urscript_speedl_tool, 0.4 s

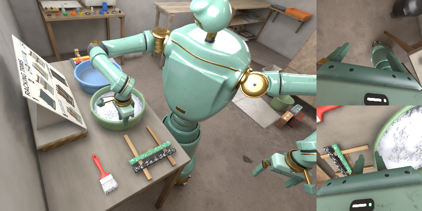R -66 614 493, 1 100 1, -54 0 84, 32. L 519 584 259, 0 100 -1, -96 0 29, 110. Base. Camera 1520, 11 70 70, 99 -15 0

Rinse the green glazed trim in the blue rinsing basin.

speedl(in_tool([-0.026, -0.231, 0.001, -0.01, 0.02, 0.00]), a=5) # right
rq_move(181) # right
speedl(in_tool([0.000, 0.000, 0.000, 0.00, 0.00, 0.00]), a=5) # left
rq_move(0) # left
set_base([0.000, 0.000, 0.000])
